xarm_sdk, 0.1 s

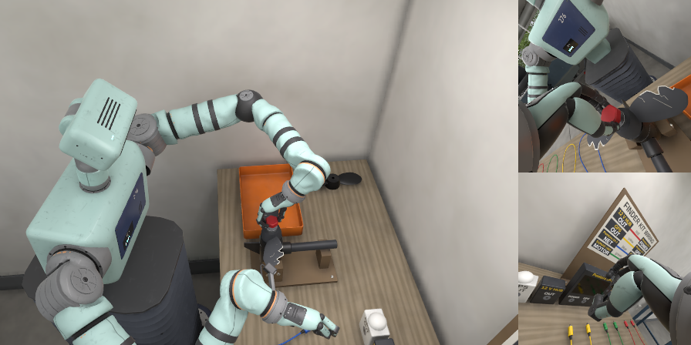R 588 -219 287, 47 2 -88, 84 -33 43, 22, tips 14 15 90, 14 63 91, 5 37 63. L 451 95 240, 1 0 -100, 92 39 1, 26, tips 13 -19 105, 18 -59 106, 3 -57 105. Base. Camera 506 -591 1139, -9 69 -72, 99 13 0
right.set_servo_cartesian([588.3, -218.5, 286.7, 153.8, -10.2, 73.2])
right.set_gripper_position(234)
right.move_thumb(13.6, 15.2, 90.2)
right.move_index(13.5, 63.1, 91.0)
right.move_middle(4.8, 36.9, 62.7)
left.set_servo_cartesian([450.7, 95.0, 240.5, 179.6, 0.0, 112.7])
left.set_gripper_position(278)
left.move_thumb(13.0, -18.8, 104.7)
left.move_index(17.6, -58.9, 105.7)
left.move_middle(2.6, -56.7, 105.2)
base.move(0.0, 0.0, 0.0)

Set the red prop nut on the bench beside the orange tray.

right.set_gripper_position(236)
right.move_thumb(13.6, 15.1, 90.2)
right.move_index(13.0, 63.2, 91.0)
right.move_middle(4.8, 36.9, 62.8)
left.set_servo_cartesian([450.9, 94.8, 240.3, 179.5, 0.1, 112.7])
left.set_gripper_position(120)
left.move_thumb(14.4, -36.2, 100.5)
left.move_index(16.9, -45.7, 102.4)
left.move_middle(3.1, -51.6, 103.8)
base.move(0.0, -0.1, 0.0)
